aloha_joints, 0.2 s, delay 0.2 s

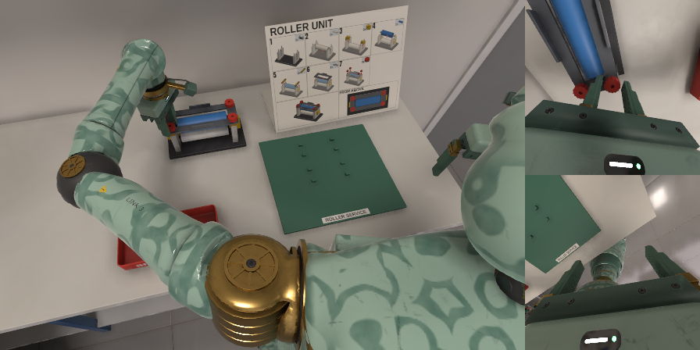R joints 107 49 -87 132 -115 114 -130, 350 -177 1067, 0 0 -100, -9 -100 0, 110. L joints 80 65 -69 73 119 -113 123, 506 510 975, 0 0 -100, -98 19 0, 35. Torso joints 331. Base. Camera -5 225 1584, 52 3 -85, 7 -100 0
[1.397, 1.141, -1.211, 1.280, 2.080, -1.977, 2.145, 0.32, 1.875, 0.859, -1.516, 2.297, -2.014, 1.997, -2.267, 1.00, 0.331, 0.000, 0.000, 0.000]

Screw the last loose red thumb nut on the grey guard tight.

[1.372, 1.138, -1.173, 1.281, 2.074, -1.994, 1.853, 0.00, 1.875, 0.859, -1.516, 2.298, -2.013, 1.997, -2.266, 1.00, 0.331, 0.000, 0.000, 0.000]
